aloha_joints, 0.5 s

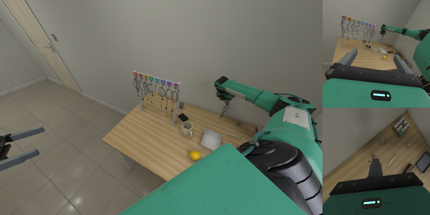R joints 35 78 -45 72 -126 93 79, 432 -808 217, -30 -44 -85, -94 0 33, 0. L joints 14 57 -3 120 129 -62 137, 474 228 466, 13 -98 -15, -97 -16 18, 110. Torso joints 767. Base. Head -29 44. Camera 126 -41 782, 63 -35 -69, -48 -88 0
[0.253, 0.991, -0.050, 2.103, 2.258, -1.074, 2.389, 1.00, 0.610, 1.355, -0.783, 1.259, -2.197, 1.618, 1.376, 0.00, 0.767, 0.000, 0.000, 0.000, -0.502, 0.762]

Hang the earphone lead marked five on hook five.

[0.252, 0.991, -0.050, 2.103, 2.259, -1.074, 2.389, 1.00, 0.731, 1.327, -0.716, 1.425, -2.118, 1.722, 1.234, 0.00, 0.767, 0.000, 0.000, 0.000, -0.502, 0.762]
